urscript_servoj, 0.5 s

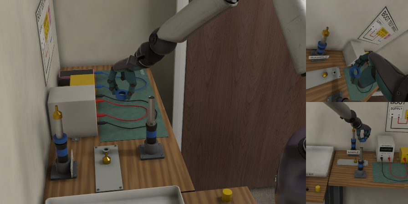R joints 17 38 4 94 23 5 -28, 662 -117 230, 12 -2 -99, 98 -14 12, 32, tips 15 22 124, 24 69 125, 6 70 125, -10 43 56, -22 42 51. Torso joints 763. Camera 114 806 779, 38 -79 -48, -90 -44 1
servoj([0.2901, 0.6577, 0.0705, 1.6424, 0.3957, 0.0817, -0.4943])
rq_move(170)
set_thumb([0.015, 0.022, 0.124])
set_index([0.024, 0.069, 0.125])
set_middle([0.006, 0.070, 0.125])
set_ring([-0.010, 0.043, 0.056])
set_little([-0.022, 0.042, 0.051])
set_torso([0.763])

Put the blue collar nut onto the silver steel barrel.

servoj([0.6860, 0.5301, 0.3837, 1.9224, 0.3287, -0.0926, -0.5575])
rq_move(209)
set_thumb([0.016, 0.040, 0.120])
set_index([0.023, 0.060, 0.123])
set_middle([0.006, 0.061, 0.122])
set_ring([-0.010, 0.042, 0.056])
set_little([-0.021, 0.042, 0.051])
